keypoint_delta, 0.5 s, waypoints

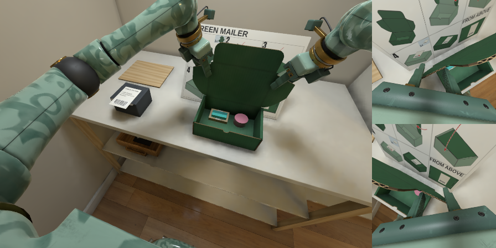R 302 290 401, -16 91 39, 93 0 37, 45. L 60 289 482, 36 91 21, 51 0 -86, 45. Base. Camera 475, 0 77 63, 100 0 0

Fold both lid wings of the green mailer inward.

R475501490533500530542499484 L514502478492500544457499513 B500500500
